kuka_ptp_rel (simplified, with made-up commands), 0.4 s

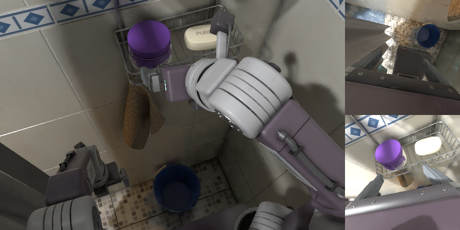R joints -40 -10 68 -25 83 -140, 382 -61 1239, 71 5 -70, -6 -99 -12, 110. L joints -3 14 130 0 36 3, 334 173 797, 0 0 -100, 0 -100 0, 110. Torso joints 506. Camera 73 57 1689, 43 -16 -89, -33 -94 0

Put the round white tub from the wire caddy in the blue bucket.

R: PTP_REL {A1 1.01, A2 3.59, A3 -4.41, A4 -1.20, A5 -7.04, A6 -10.91}
